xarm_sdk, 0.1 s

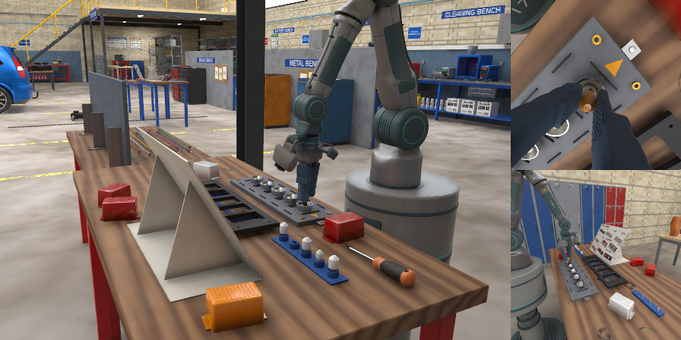R 355 -39 920, 3 0 -100, 90 44 3, 19. Base. Camera 1073 883 1301, -50 -83 -25, -86 51 1
arm.set_servo_cartesian([355.4, -39.3, 919.6, 178.4, 0.7, 116.1])
arm.set_gripper_position(178)
base.move(0.0, 0.0, 0.0)

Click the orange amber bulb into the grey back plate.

arm.set_servo_cartesian([354.9, -39.4, 913.4, 178.3, 0.6, 116.1])
arm.set_gripper_position(93)
base.move(0.1, 0.0, 0.0)
